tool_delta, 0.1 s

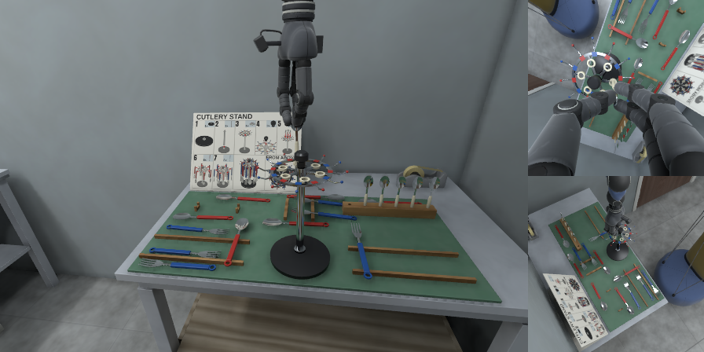R 61 146 576, -2 100 -2, -21 1 98, 0, tips 0 -10 176, 15 7 177, -15 7 177. Base. Camera 504, -2 44 90, 100 5 0

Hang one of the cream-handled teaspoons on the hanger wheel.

R508501507502500483500t500512494i500491496m500492497 B500500500
